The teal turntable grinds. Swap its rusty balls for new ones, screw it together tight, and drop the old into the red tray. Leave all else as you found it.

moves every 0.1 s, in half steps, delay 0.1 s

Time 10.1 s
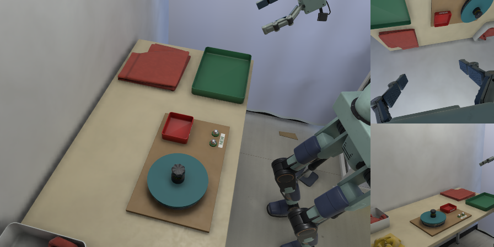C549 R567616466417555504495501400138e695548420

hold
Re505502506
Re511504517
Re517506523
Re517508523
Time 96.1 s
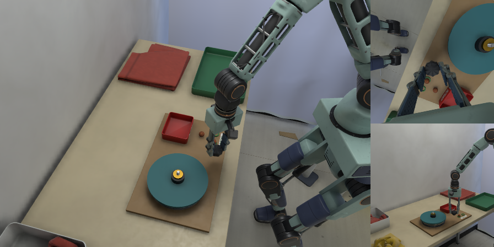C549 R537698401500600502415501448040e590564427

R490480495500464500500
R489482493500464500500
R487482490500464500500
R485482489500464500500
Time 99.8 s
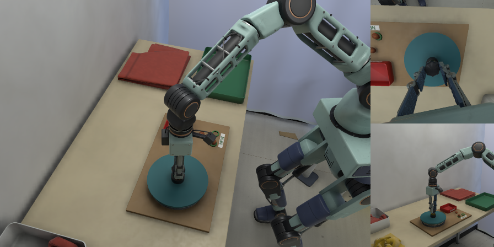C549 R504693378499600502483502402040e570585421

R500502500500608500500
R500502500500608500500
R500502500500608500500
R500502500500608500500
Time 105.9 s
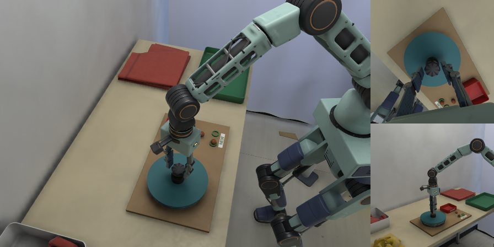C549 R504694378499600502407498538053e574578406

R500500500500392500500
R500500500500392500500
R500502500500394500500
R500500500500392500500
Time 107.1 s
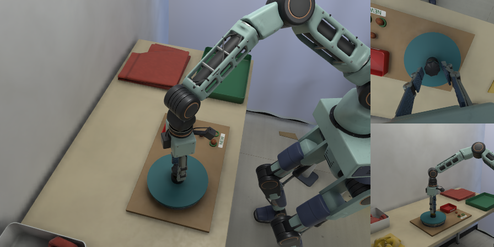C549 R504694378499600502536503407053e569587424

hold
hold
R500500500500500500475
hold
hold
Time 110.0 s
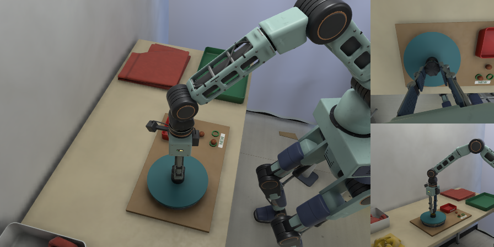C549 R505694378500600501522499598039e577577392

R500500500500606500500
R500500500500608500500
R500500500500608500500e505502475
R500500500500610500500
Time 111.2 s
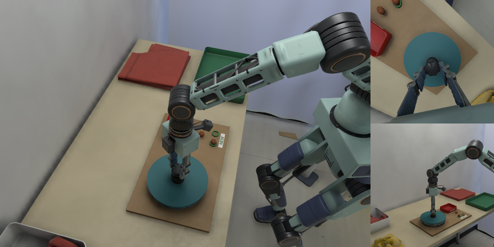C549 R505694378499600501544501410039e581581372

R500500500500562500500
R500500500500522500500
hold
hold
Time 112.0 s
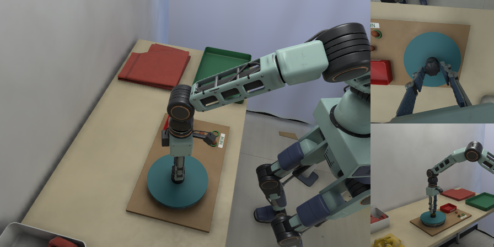C549 R505694378499600501508501400053e581582370

hold
hold
R500500500500476500500
R500500500500432500500
R500500500500402500500
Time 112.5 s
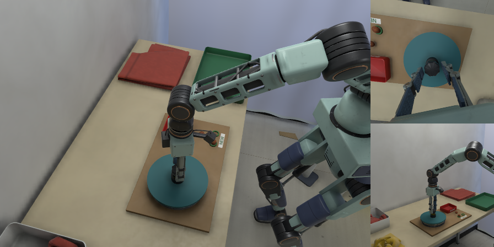C549 R505694378500600501531501405053e581581372

R500500500500392500500
R500500500500390500500
R500498500499392498500
R500498500500392500500
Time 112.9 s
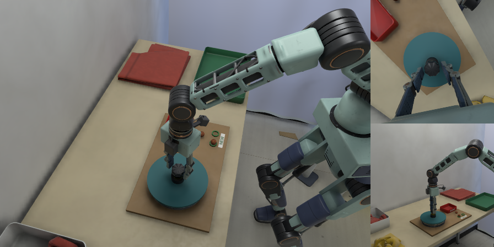C549 R505693378500600501591501458053e579579379

R500500500500392500500
R502500499500392500500
R500500500500392500500
R501500502500392500500
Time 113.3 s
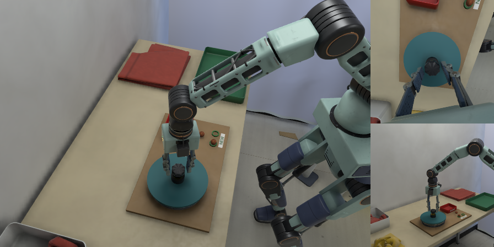C549 R505694378499600502593500538053e578577385

R500500500499392498500
R500500500499392498500
R500502500500392500500
R500500500500392500500
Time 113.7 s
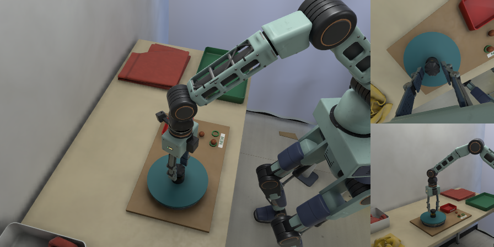C549 R505694378500600502536499593053e577577392

R500500500500390500500
R498500501500392500500
R500500500500392500500
R500500500499392498500
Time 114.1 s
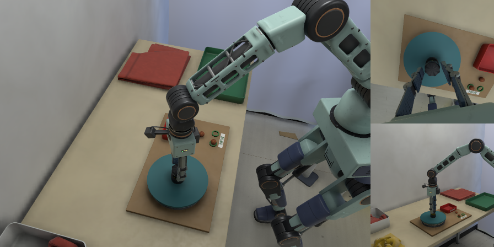C549 R504694378499600502456498590053e575577399

R500502500499392498500
R500502500500392500500
R500500500500392500500
R500498500500390500500
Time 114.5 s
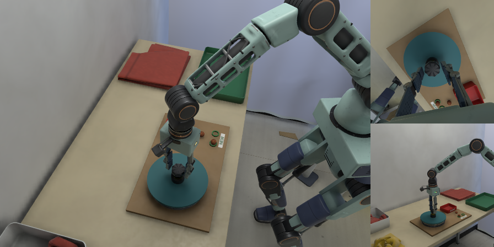C549 R504694378499600502404499528053e573579406

R498500501500392500500
R501502502500394500500
R500500500500392500500
R500500500500392500500
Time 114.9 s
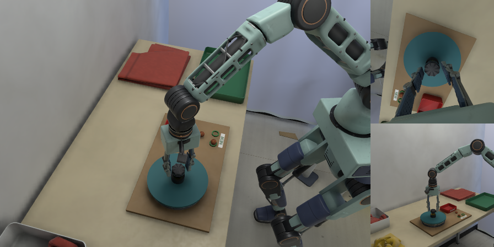C549 R504694378499600502414500450053e572581413

R500500500500390500500
R500500500499392498500
R500500500499392498500e491522536
R500502500500392500500
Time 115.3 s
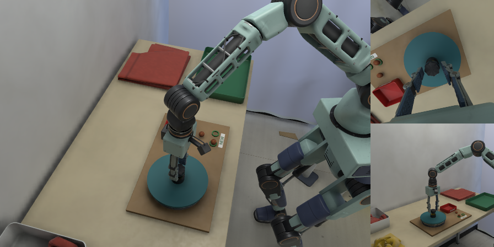C549 R504694378499600502479502402053e570585420

R500502500500392500500
R500500500500416500500
R500500500500460500500
hold
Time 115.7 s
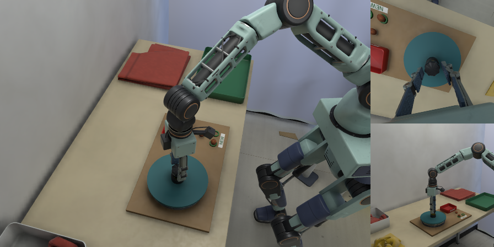C549 R504694379499600503537503407053e569588424

hold
hold
R500500500500500500475
hold
hold
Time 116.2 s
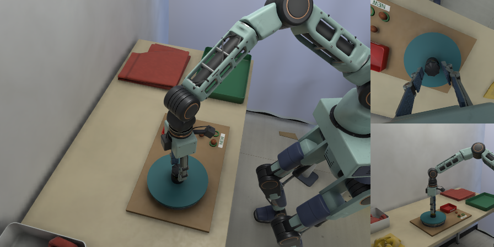C549 R504694378499600503537503407049e569588424

hold
hold
hold
R500500500500526500500
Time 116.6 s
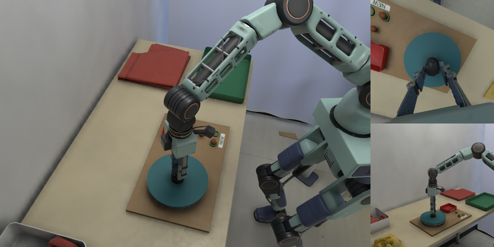C549 R504694378499600503537503407040e569588424

R500500500498570501500
R500500500500598500500
R500500500500606500500
R500500500500608500500
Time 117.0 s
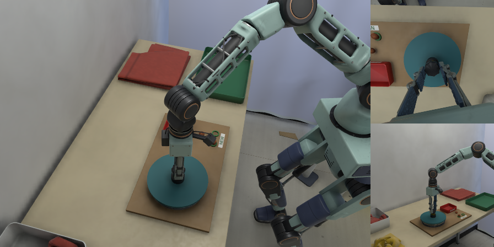C549 R504694378499600502484502401040e570584419

R500500500500610500500
R500500500500608500500e506486476
R500500500500608500500
R500500500500608500500
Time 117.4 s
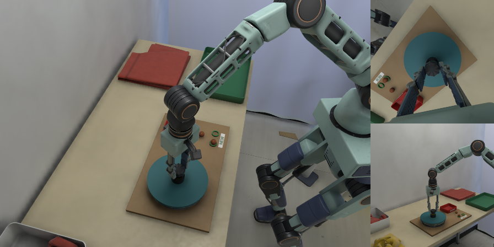C549 R504694378499600502423501437040e571582414

R500500500500608500500
R500500500501608502500
R500500500501610502500
R500500500500608500500
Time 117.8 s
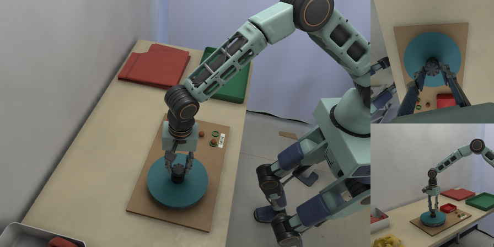C549 R504694378499600502403499524040e573578406

R500500500500608500500
R500500500500608500500
R500500500500610500500
R500500500502610499500
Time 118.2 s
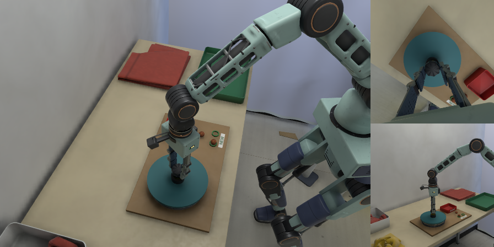C549 R504694378499600501452499587040e575577399

R500500500502608499500
R500500500500608500500
R500500500500608500500
R500500500500608500500e506502474
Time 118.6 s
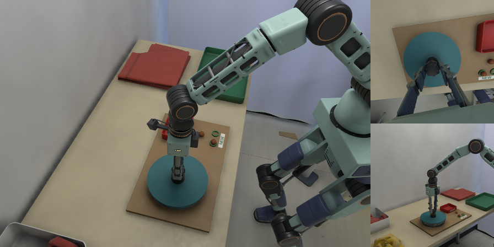C549 R504694378500600501531499595040e576577392

R502500499502608499500
R502500499502608499500
R502500499502610499500
R502500499502608499500
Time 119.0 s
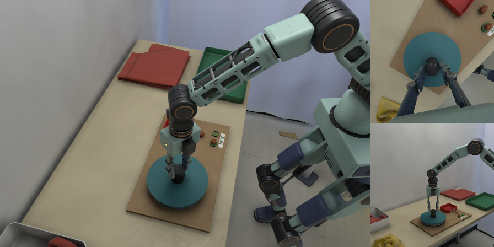C549 R505694378499600501591500542040e578577385

R502500499502608499500
R502500499502606499500
R500500500502608499500
R500500500500608497500
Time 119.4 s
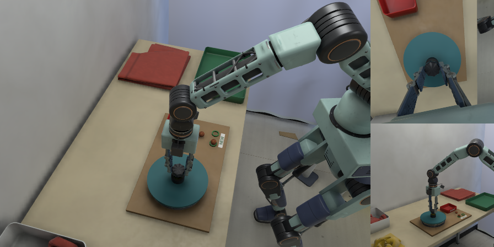C549 R505694378499600501592501462040e580579378

R500500500499608498500
R500500500499608498500
R500500500499610498500
R500500500499584498500
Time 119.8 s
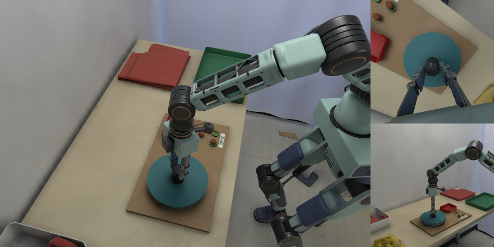C549 R505694378499600501535501406040e581582371

R500500500499540498500
hold
hold
R500500500500500500512
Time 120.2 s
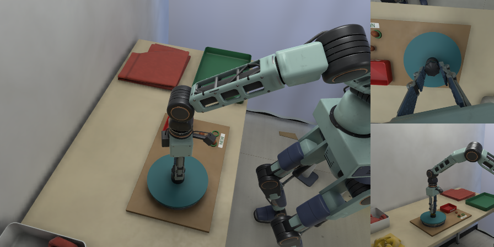C549 R505694378500600501508501400040e581583369

hold
hold
hold
R500500500500492500500
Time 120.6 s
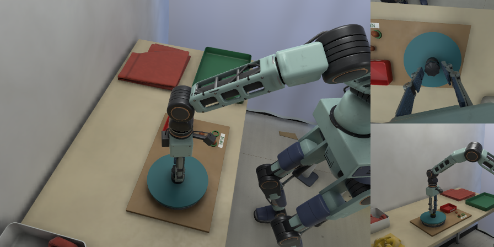C549 R505694378500600501507501400053e581583369

R500500500500454500500
R500500500499414498500
R500498500499396498500
R500498500500392500500
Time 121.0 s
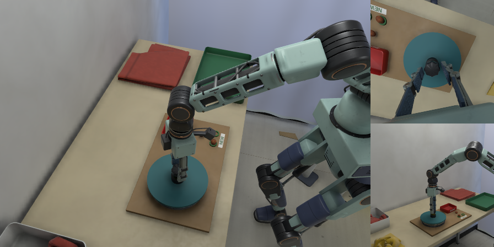C549 R505694378500600501549501413053e580581374

R500500500498392501500
R500500500498392501500
R500500500500390500500
R500500500500392500500
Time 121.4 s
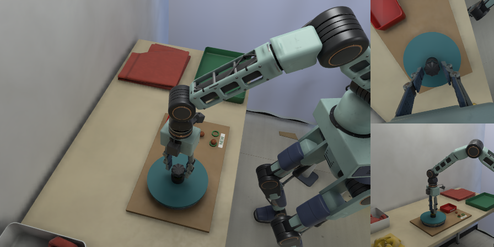C549 R505694378499600501597501477053e579578381

R500500500500392500500
R501500502500390500500
R500500500500392500500
R500500500500392500500
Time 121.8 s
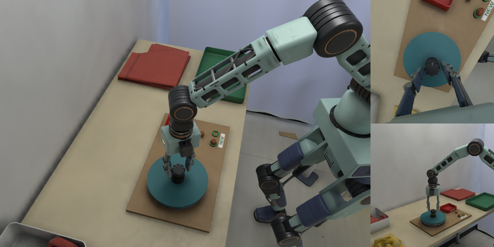C549 R505694378499600502583500556053e578577388

R500500500499392498500
R500500500499392498500
R498500501500392500500
R500500500500392500500
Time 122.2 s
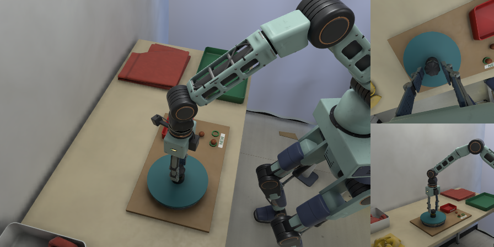C549 R504694378500600501516499599053e576577395

R500500500500392500500
R500500500500394500500
R500502500500390500500
R500502500500390500500
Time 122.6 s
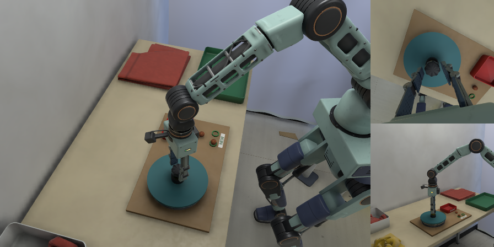C549 R504694378499600502439498579053e574578401

R500500500499392498500
R500498500500392500500
R500500500500392500500e491510539
R502502499500392500500
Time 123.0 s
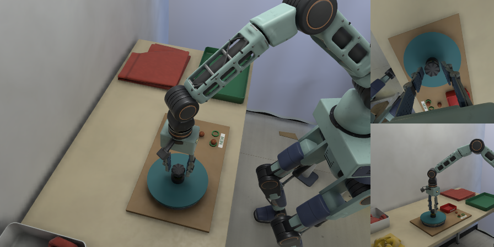C549 R504694378499600502400499508053e572580409

R498500501500390500500
R500500500500392500500
R500500500499392498500
R501500502499392498500
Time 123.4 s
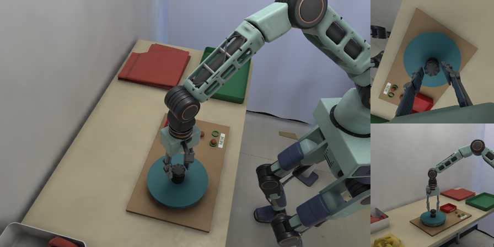C549 R504695378499600502426501433053e571583416

R500500500500392500500
R500502500500392500500
R500502500500392500500
R500500500500400500500
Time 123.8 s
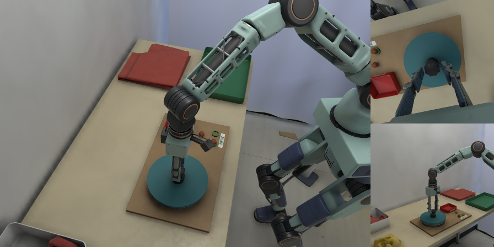C549 R504695378499600502499502400053e569587422

R500500500500436500500
R500500500
hold
hold
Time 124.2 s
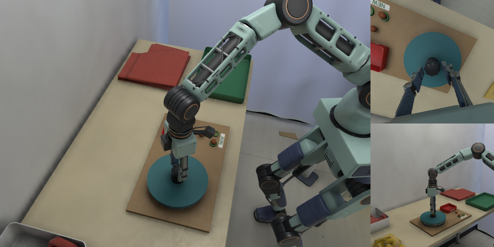C549 R504695379499600503537503407053e568588424

R500500500500500500475
hold
hold
hold
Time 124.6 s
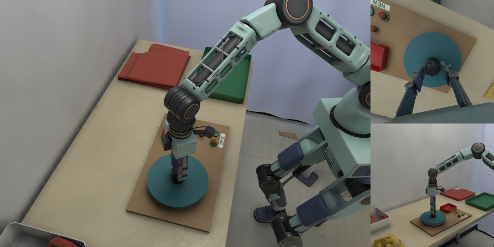C549 R504695378499600503537503407041e568588424

hold
hold
R500500500500508500500
R500500500500546500500
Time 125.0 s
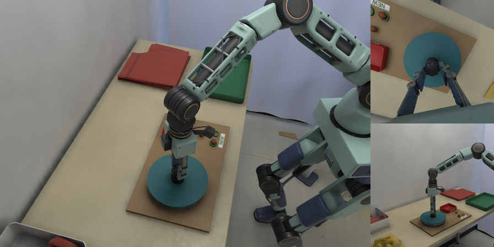C549 R504695378499600503536503407039e568588424

R500500500500588500500
R500500500500604500500
R500500500500608500500
R500500500500608500500
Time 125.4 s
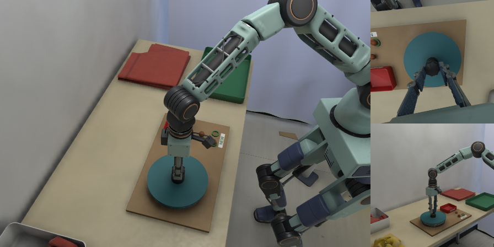C549 R504695378499600502474502403039e570584418

R500500500500610500500
R500500500500610500500
R500500500500610500500e508488475
R500500500500608500500
